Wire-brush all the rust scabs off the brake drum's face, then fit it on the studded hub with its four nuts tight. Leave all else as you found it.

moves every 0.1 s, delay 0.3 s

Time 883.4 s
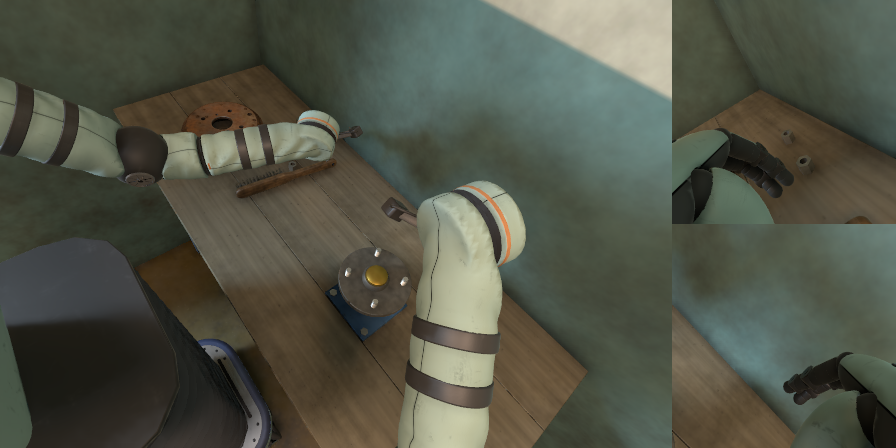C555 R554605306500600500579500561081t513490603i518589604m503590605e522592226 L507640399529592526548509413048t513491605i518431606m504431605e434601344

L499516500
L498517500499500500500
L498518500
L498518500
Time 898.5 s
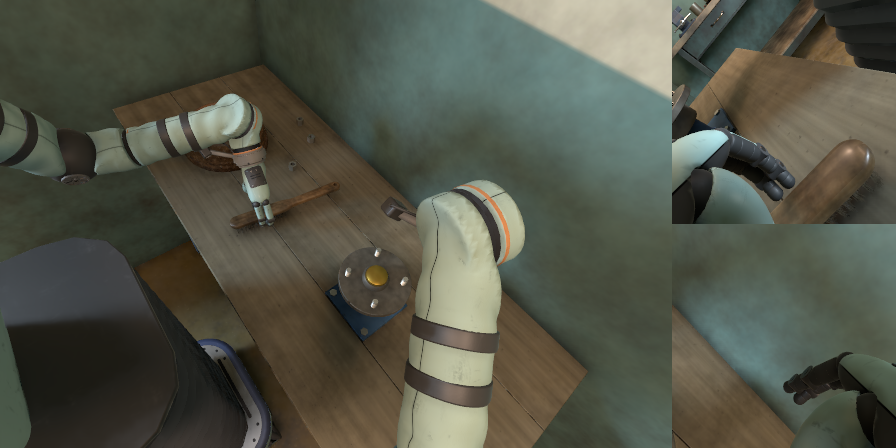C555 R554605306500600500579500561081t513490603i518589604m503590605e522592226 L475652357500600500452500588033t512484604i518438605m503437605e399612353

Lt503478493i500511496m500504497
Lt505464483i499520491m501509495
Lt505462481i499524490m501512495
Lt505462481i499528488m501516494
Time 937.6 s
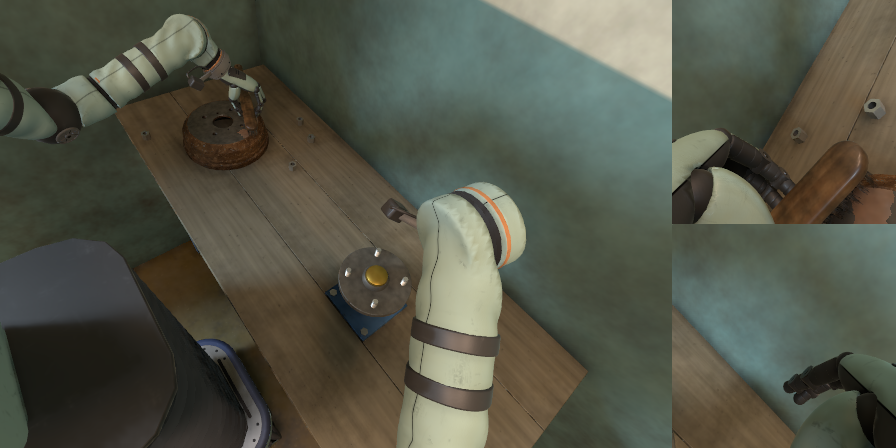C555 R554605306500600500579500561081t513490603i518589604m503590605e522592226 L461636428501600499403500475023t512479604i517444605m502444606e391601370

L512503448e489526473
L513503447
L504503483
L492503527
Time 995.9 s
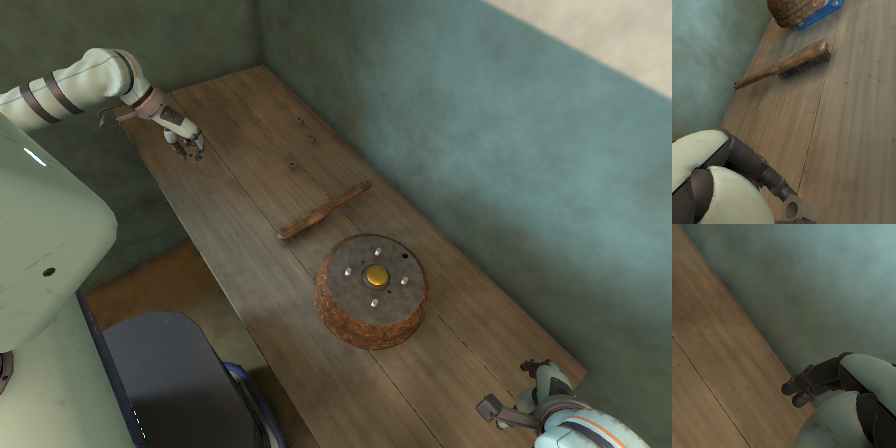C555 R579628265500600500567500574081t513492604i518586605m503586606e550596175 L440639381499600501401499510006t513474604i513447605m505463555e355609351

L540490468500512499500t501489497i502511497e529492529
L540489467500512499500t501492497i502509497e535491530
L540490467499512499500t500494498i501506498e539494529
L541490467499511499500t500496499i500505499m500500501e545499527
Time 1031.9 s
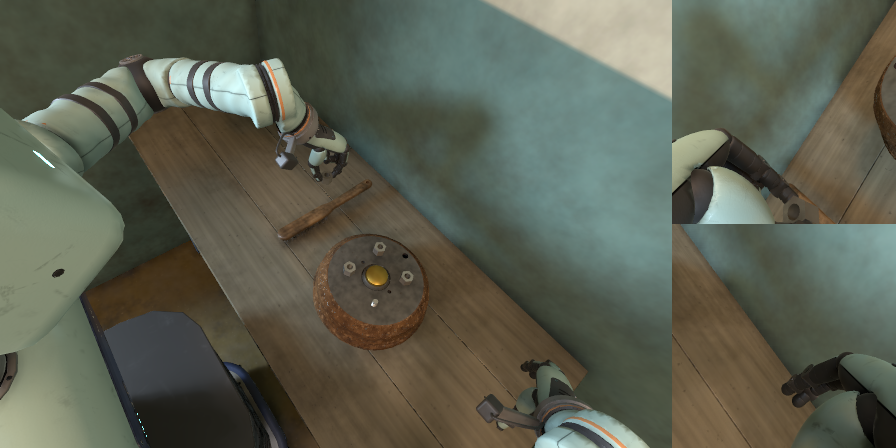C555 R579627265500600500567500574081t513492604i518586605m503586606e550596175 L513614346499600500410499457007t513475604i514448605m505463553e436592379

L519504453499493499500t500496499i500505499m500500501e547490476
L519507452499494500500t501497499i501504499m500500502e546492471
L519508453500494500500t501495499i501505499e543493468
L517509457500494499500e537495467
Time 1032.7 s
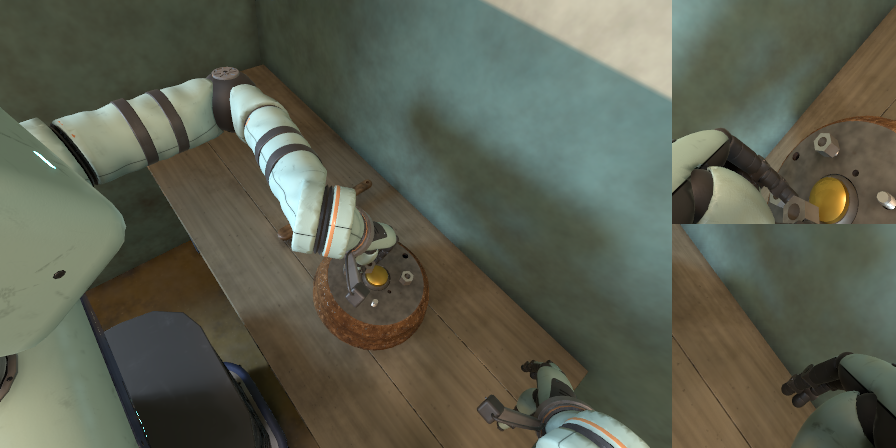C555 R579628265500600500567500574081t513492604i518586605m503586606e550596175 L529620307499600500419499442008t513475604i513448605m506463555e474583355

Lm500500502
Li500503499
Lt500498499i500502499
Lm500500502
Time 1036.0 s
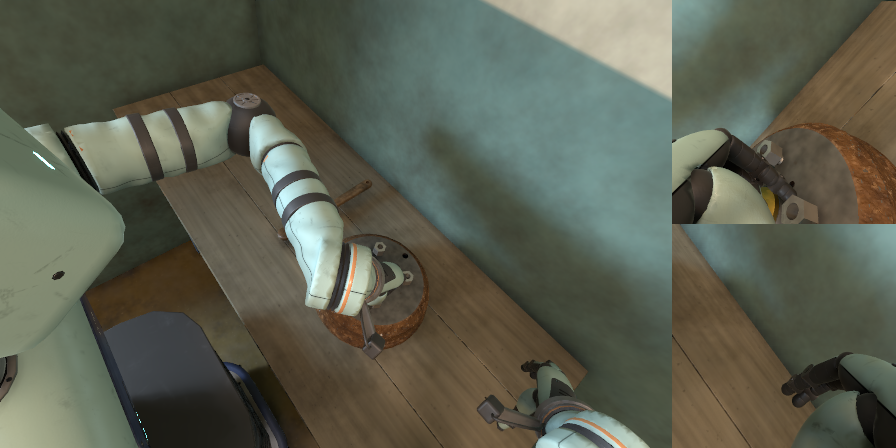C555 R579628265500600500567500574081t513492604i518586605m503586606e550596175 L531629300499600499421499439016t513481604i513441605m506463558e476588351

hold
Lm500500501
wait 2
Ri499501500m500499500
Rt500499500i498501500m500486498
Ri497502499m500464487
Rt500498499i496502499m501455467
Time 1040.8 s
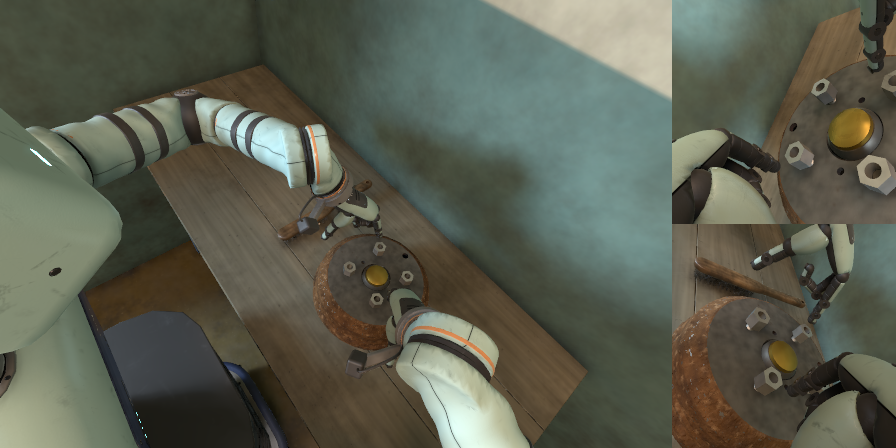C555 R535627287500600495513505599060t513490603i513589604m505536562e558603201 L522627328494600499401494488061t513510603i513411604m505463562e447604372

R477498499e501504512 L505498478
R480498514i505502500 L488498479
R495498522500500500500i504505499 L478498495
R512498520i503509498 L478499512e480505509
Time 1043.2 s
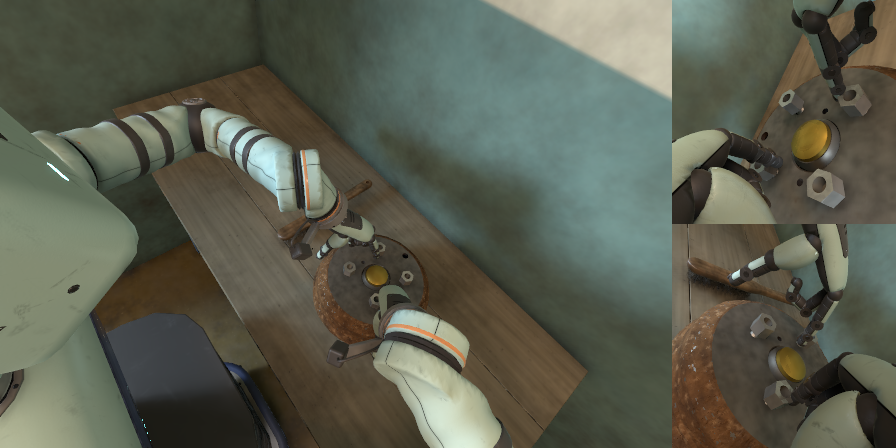C555 R532628290500600496517504599058t513490603i512584605m505536562e558605206 L519629325495600499401495488059t513510603i516415605m505463562e447606371

R477501496i507494502 L507498478i500497499
R477499513i508498501 L488497478
R494497521i498508498 L478498495
R512498518i495511497e499506510 L478499512i501501501
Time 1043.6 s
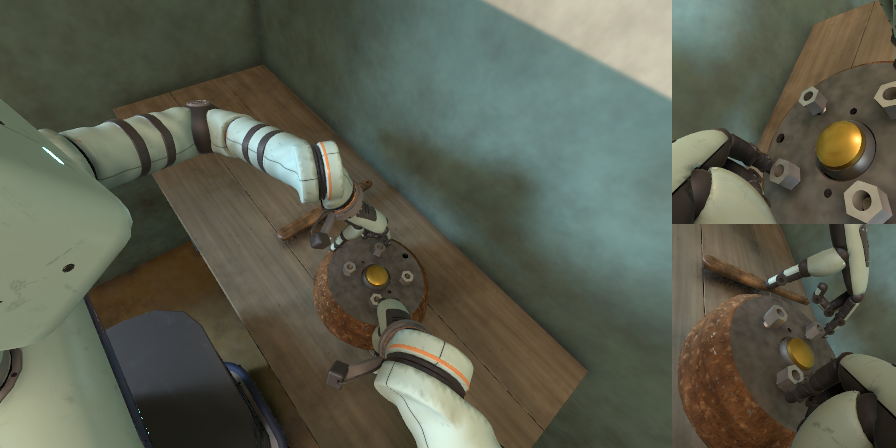C555 R528629285499600496515504599055t513490603i517579607m505536562e558605202 L526629322494600499401494487061t513510603i511410603m505463562e452605368

R520499501i495510497e497505491 L494500521
R517499485i498505498 L510500522i496503501
R503500479i497500500 L520500507i497497499
R487500480i496495502 L522499490i497493497
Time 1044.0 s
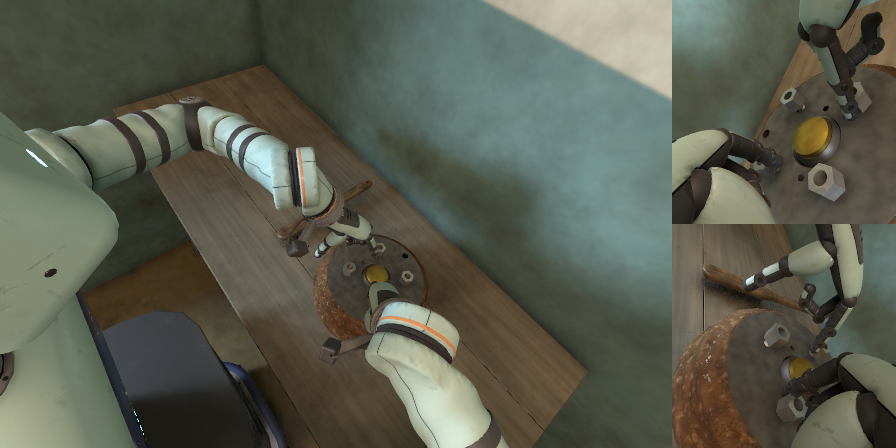C555 R531629290499600495514505599062t513490603i516593603m505536562e558606206 L520629325495600499401495488058t513510603i515417606m505463562e447605371

R479500494i499490504 L507498478i499493497e516503490
R478499509i504487507 L489497476i501496498e506504495
R486499517i505485507 L476498491i502498499
R501500516i506482508 L474497511i501498499
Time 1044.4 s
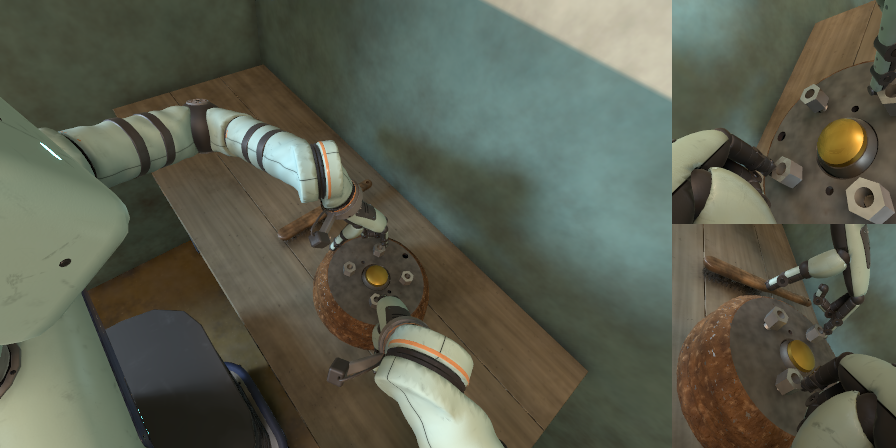C555 R530629287500600496517504598065t513490603i507599598m505536562e558604201 L526629321494600499401494487061t513510603i511410603m505463562e452605368

R514500501i505484506 L491498521i500499500
R517501485i503489504 L511500522
R504501478i501491503 L522500505
R487501478i500487504e498501488 L522498487
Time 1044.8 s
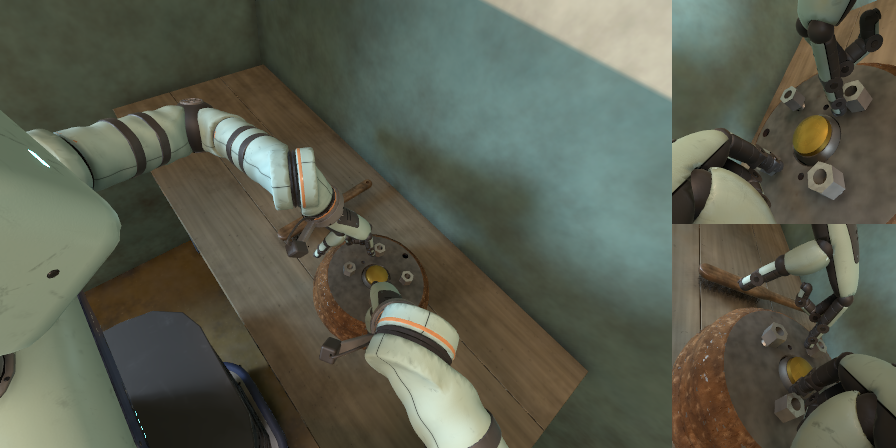C555 R530629291500600495515505599060t513490603i514588604m505536562e558605206 L519629324495600499401495488060t513510603i513412604m505463562e447606371

R477500493i503487504 L505497478
R477499512i506491503 L486497479i501501500
R494498521i501505499 L477498495
R512499518i499509498 L479500512
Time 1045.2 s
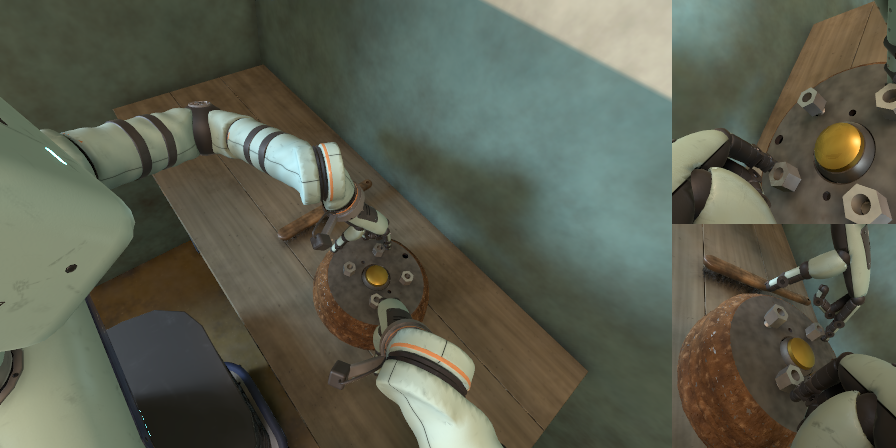C555 R529630285499600496515505599056t513490603i513581606m505536562e557605201 L526629322494600499401494488061t513510603i513410603m505463562e453606368

R520499501i498510497 L495500520
R519499485i498508497 L511500521e495505500
R504500478i497502499 L520499506i497496499
R487500479i497497501 L521498488
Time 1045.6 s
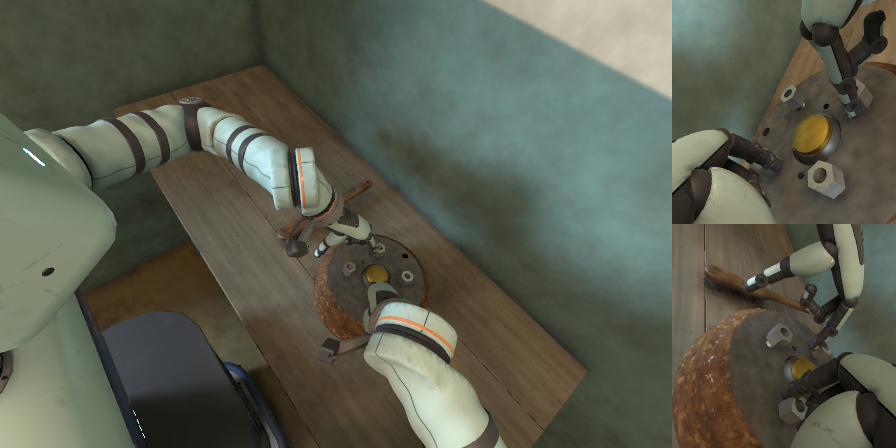C555 R531629291499600495513505599062t513490603i516592603m505536562e558606206 L520629326495600499401495488058t513510603i514417605m505463562e447606371

R478500494i500494503e500505508 L506498479i500497499
R477499511i505493504 L488498479i501500500
R487498519i506490505 L476497494i501501500
R498499518i507488506 L474497512
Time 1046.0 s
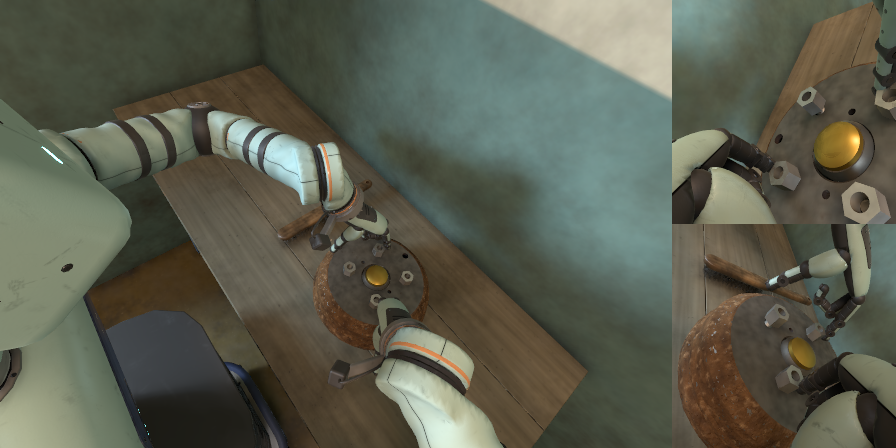C555 R530630286500600496518504598064t513490603i507596600m505536562e557605201 L526630321494600499401494488061t513510603i512411604m505463562e453606368

R512500501i506487506 L490498521
R516500484i503492503 L510499521
R504501477 L522500505i499497499
R487501479i500489504 L522499488
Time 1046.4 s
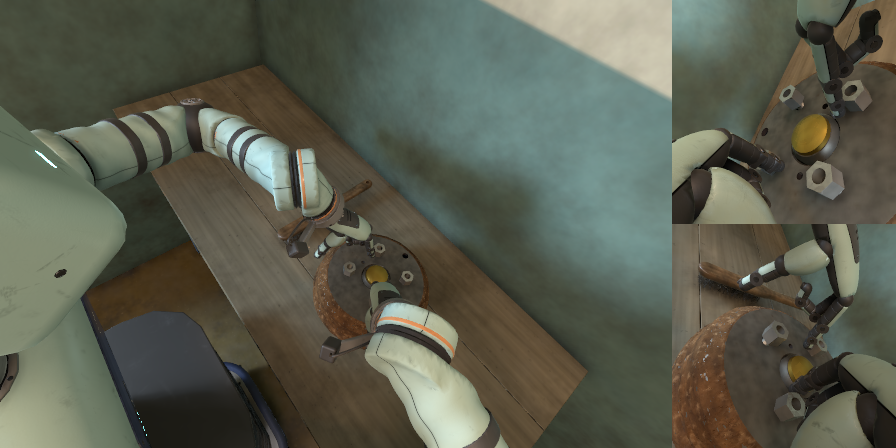C555 R531629291500600495515505599061t513490603i515591603m505536562e558606206 L519629326495600499401495488059t513510603i513414605m505463562e447606371

R477500494i503488505e500505509 L505498478
R476499511i507490504 L487497477i502498499e505503495
R491499521i506498501 L476497494e492504503
R511498519i501504499 L477499513
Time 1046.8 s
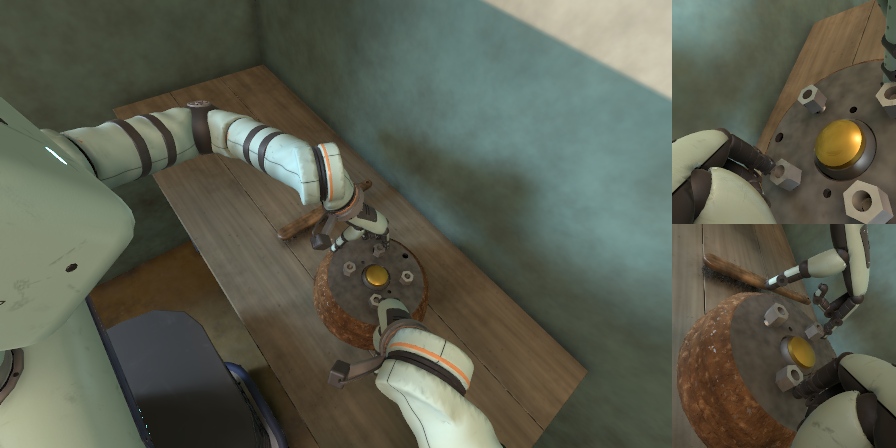C555 R528630286499600496515504599056t513490603i512581606m505536562e557605201 L526630320494600500401494487061t513510603i512411604m505463562e452606368

R520499502i499509498 L494501521
R521499486i496509497 L510500522i498498499
R514499485i495503499 L510499512
R505500490 L504498502
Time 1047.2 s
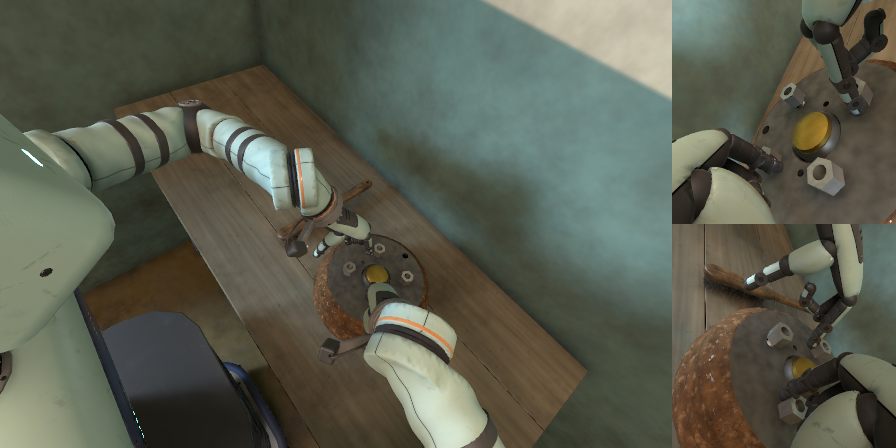C555 R530630291499600495513506599059t513490603i518588605m505536562e557606206 L519630325495600499401495488060t513510603i514414605m505463562e447607371

R499499496i498499500
Ri500499500 L498498500
hold
hold
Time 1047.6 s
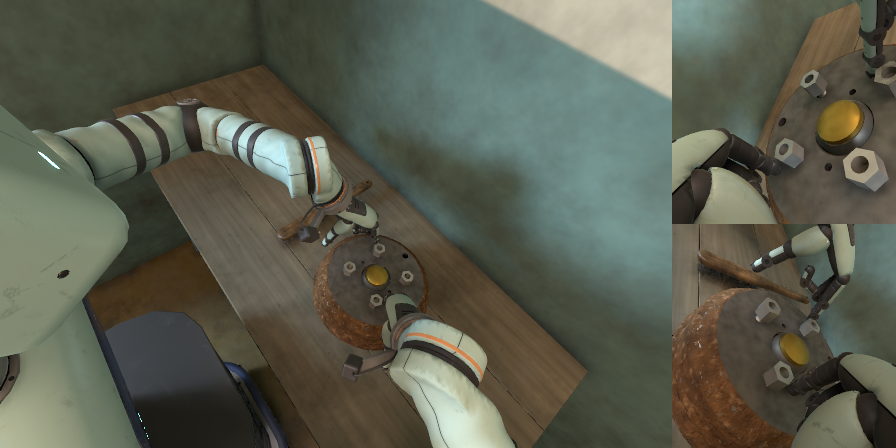C555 R534630287499600495514505599061t513490603i513590603m505536562e557606200 L522630328495600499401495488059t513510603i513414605m505463562e447607371

hold
hold
L499498500
hold
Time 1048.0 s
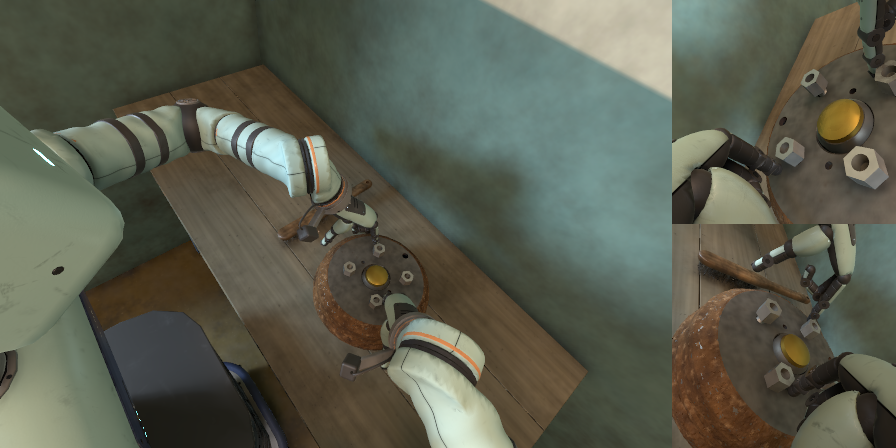C555 R534630288499600495514505599060t513490603i513589603m505536562e557606200 L522630328495600499401495488059t513510603i513414605m505463562e447607371

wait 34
R489498492 L509498492
R479497487 L516498483
R477497498 L505497478
R479498514i505501501 L488498477i503497499
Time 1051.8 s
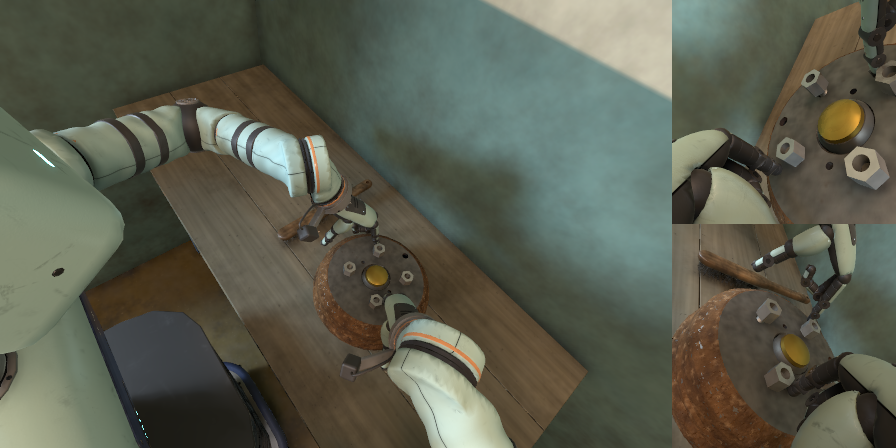C555 R532630286500600495514505599060t513490603i512589603m505536562e557605200 L524630327495600499401495487059t513510603i512414605m505463562e449607370

R494498522i505506499e500508525 L477499493
R512498520i503510497e498507512 L477499512
R520499504i500508497e498503491 L493499521
R518499486i500506497e498499476 L510500521i498497499
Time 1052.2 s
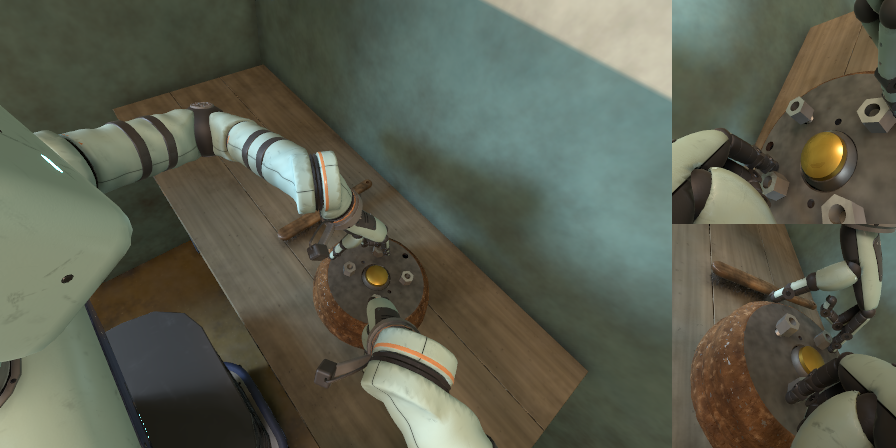C555 R527630289499600495514505599058t513490603i515584606m505536562e558606207 L522629320495600499401495487060t513510603i514413604m505463562e451606369

R503499478 L520499505i499496499
R487500479i499498501 L520498487
R478500494i500494503 L505497478e516503490
R477499511i505491505 L487497478
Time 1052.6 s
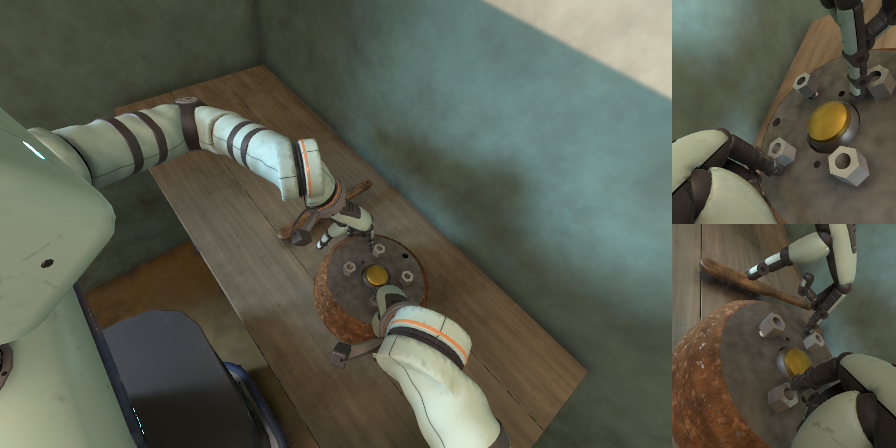C555 R533629289500600495514505599063t513490603i515595601m505536562e557605201 L522630328495600499401495488060t513510603i514413605m505463562e448606370

R486499520i507491505 L476498494
R497500520i508491505 L474498513i500499500
R511500503i507487506 L489498521
R516500485i503492503e497502475 L510499522
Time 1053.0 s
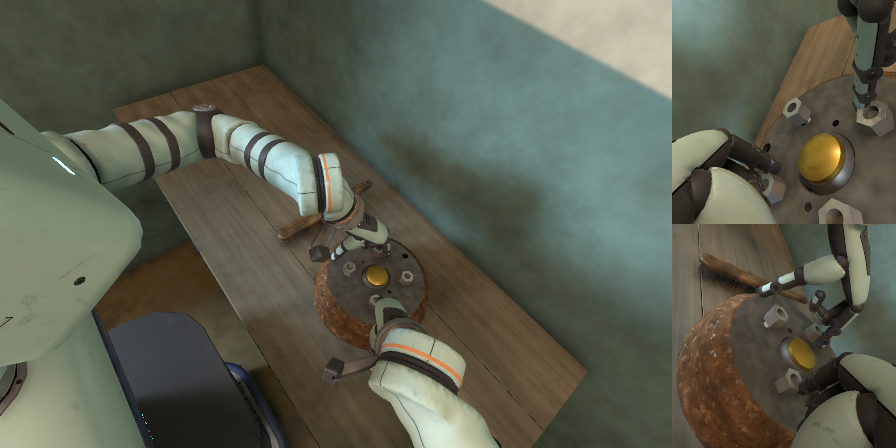C555 R530629288500600496519504598065t513490603i508598599m505536562e558605207 L524630319494600500401494488060t513510603i513412604m505463562e451607369

R504501477i500495502e497501477 L523500505
R487501479i500491503e498500488 L522499488
R478500494i502487505 L505497478
R476499511i507488505 L486497478
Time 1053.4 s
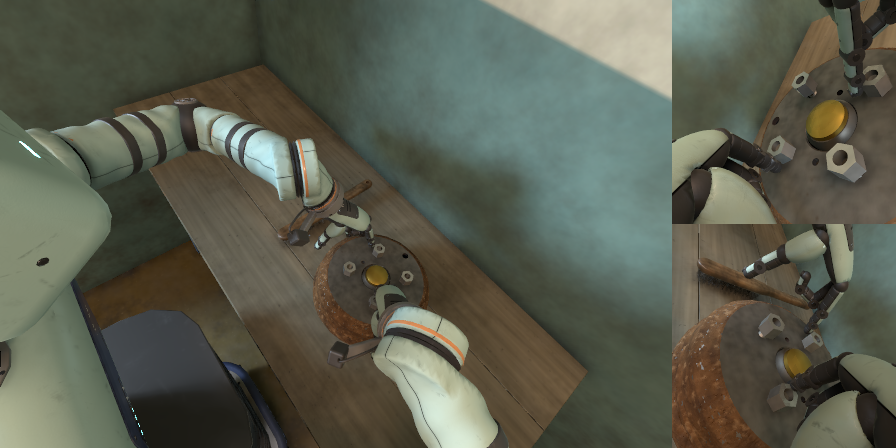C555 R532630289500600495515505599063t513490603i515595602m505536562e557606200 L522630328495600499401495488061t513510603i513411604m505463562e448607370

R485500521i508492504 L476497494
R506499522i505503500 L476498514
R519499504i502508498 L494500522
R520500486i499511497 L512500521i498500500e497504500
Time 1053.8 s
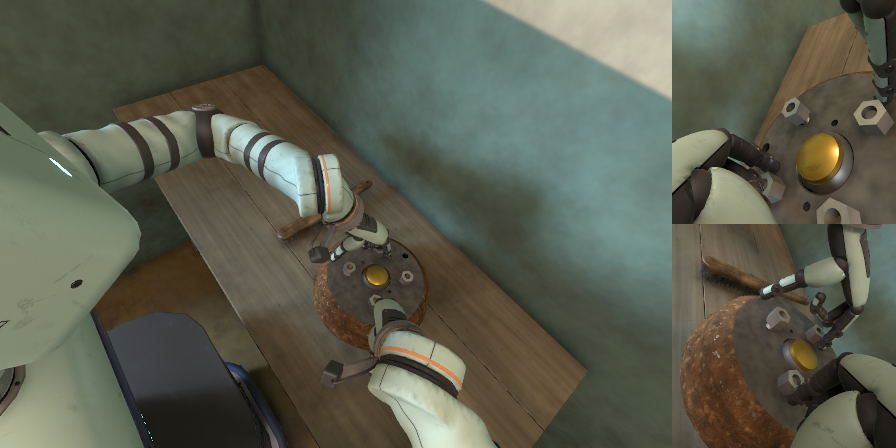C555 R527630289499600495515505599054t513490603i515576607m505536562e558606207 L522630320495600500401495488061t513510603i513411604m505463562e450606369

R507499478i495506498 L522499504i499499500e511504493
R493499478i490499500 L522498487e520502489
R485500492i488492503 L507498477
R485500509i488488504 L489498477
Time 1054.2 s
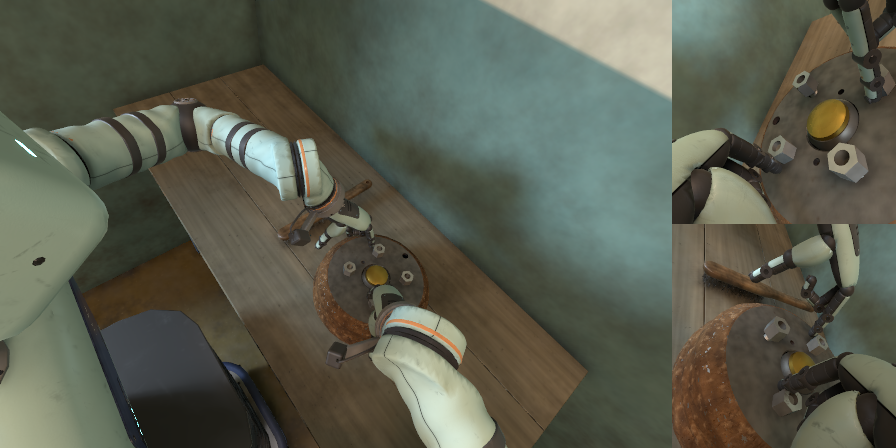C555 R530630288499600495512505599064t513490603i524597601m505536562e557605201 L523630327495600499401495488061t513510603i514411604m505463562e448607370

R498499518i492493502e500506523 L478498492i501502501
R513498517e499506511 L477499511
R520498502i496500500e498502492 L492499520
R519499486i495500499 L510499522i497500500
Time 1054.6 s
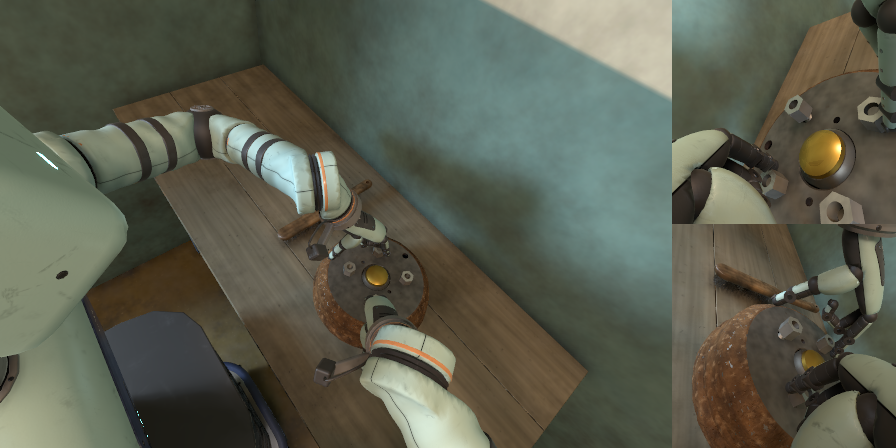C555 R527630289499600495513505599058t513490603i514585605m505536562e558606207 L522630320495600499401495488061t513510603i514411604m505463562e451607369

R504499478 L521499507i497497498
R486500479 L521499488i498495498
R479499496i501501500 L505498478
R481498514i502504499 L487498478i502497499
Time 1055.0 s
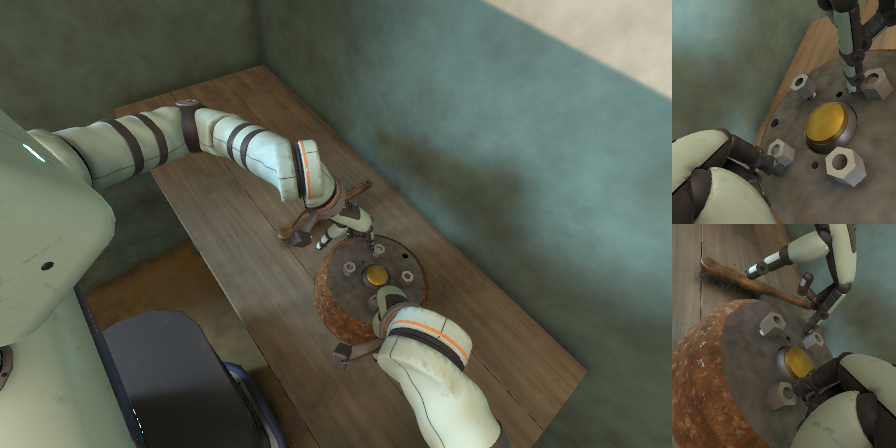C555 R533630288500600495514505599060t513490603i509588604m505536562e557606200 L522630327495600499401495488060t513510603i514413605m505463562e449607370

R496498521i503506499 L478498494
R512498519i503511497 L478499512i501500500
R521498503i500514496 L493500521
R522499488i497520494e497501477 L511500523i497498499e495504501
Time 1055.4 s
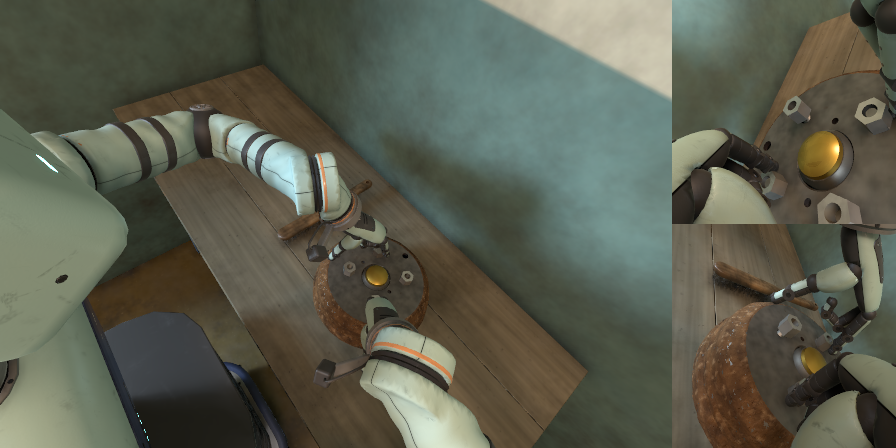C555 R526630288499600495514505599055t513490603i512580606m505536562e558606207 L523630319495600500401495488061t513510603i512411604m505463562e451606369

R509499481i493516494 L521500506e511504493
R495499483i487512494 L522500488i499498499e520501489
R487497497i485505497 L508498478e515500491
R486496511i487498500 L489497476i502499500
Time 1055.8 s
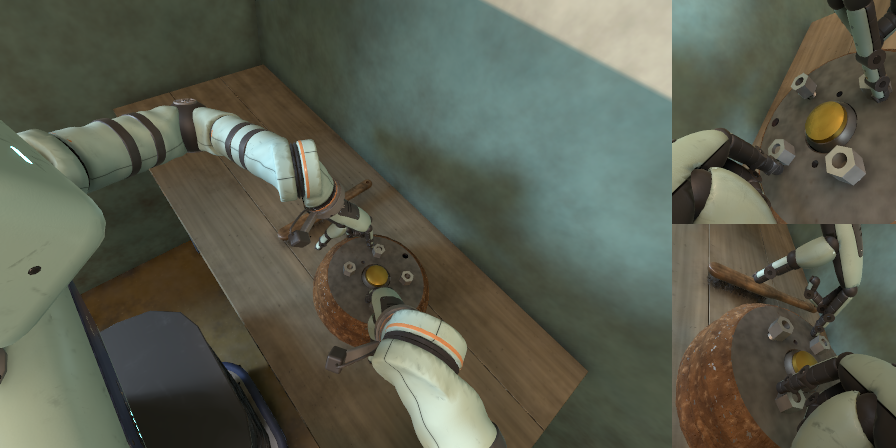C555 R530630288499600494511506599060t513490603i525589604m505536562e557606201 L522630327495600499401495488060t513510603i513413604m505463562e449608370

R498497517i490496500 L477498491
R512498516i494496501 L477499510
R518498502i498495502 L492499521
R516499486i500496502 L507496525i493505502
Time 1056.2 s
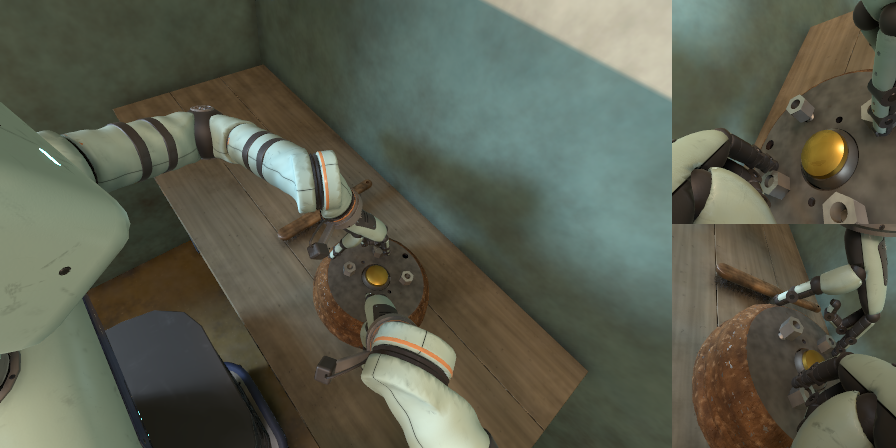C555 R526630289500600495513505599064t513490603i511597600m505536562e558606207 L523630320495600499401495488061t513510603i513410604m505463562e451607369

R500499481i503497502 L507486521i487505501
R484499486i504498502 L503477517i482500499
R478499503e500504510 L501480515i479499499
R481499517 Li495499499
